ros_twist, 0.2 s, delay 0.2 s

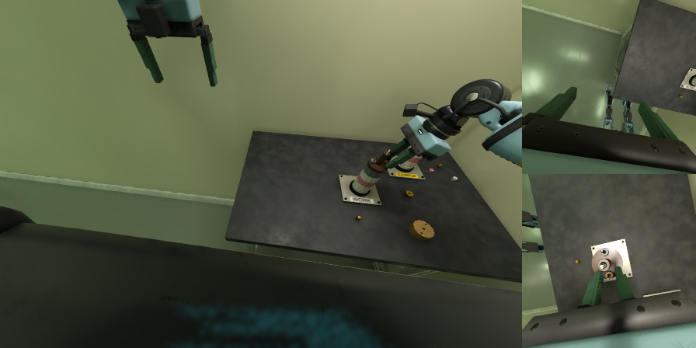R 528 -325 170, 0 34 -94, 100 0 0, 22. L 484 217 395, 0 0 -100, 0 -100 0, 110. Base. Camera 127 10 554, 61 8 -79, 13 -99 0

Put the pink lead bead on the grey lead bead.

right_twist: {linear: {x: 0.000, y: 0.001, z: 0.168}, angular: {x: 0.00, y: 0.00, z: 0.00}}
right_gripper: {position: 0.022}
left_twist: {linear: {x: 0.000, y: 0.000, z: 0.000}, angular: {x: 0.00, y: 0.00, z: 0.00}}
left_gripper: {position: 0.110}
cmd_vel: {linear: {x: 0.000, y: 0.000}, angular: {z: 0.00}}
